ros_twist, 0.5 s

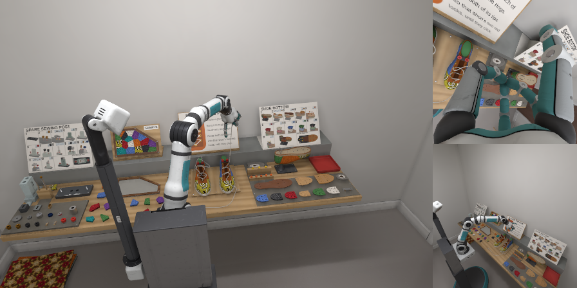R 667 -349 408, 51 -31 -80, -45 -89 6, 2, tips 0 -8 132, 89 -29 145, 6 7 132, -6 7 133, -89 -29 145. Base. Camera -838 -131 1203, 85 -6 -53, -10 -99 -5

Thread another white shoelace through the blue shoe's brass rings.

twist: {linear: {x: -0.039, y: -0.013, z: -0.068}, angular: {x: -0.37, y: 0.35, z: 0.63}}
gripper: {position: 0.000}
thumb: {thumb_x: 0.000, thumb_y: -0.001, thumb_z: 0.003}
index: {index_x: 0.000, index_y: 0.000, index_z: 0.000}
middle: {middle_x: 0.000, middle_y: 0.000, middle_z: 0.000}
ring: {ring_x: 0.000, ring_y: 0.000, ring_z: 0.000}
little: {little_x: 0.000, little_y: 0.000, little_z: 0.000}
cmd_vel: {linear: {x: 0.000, y: 0.000}, angular: {z: 0.000}}
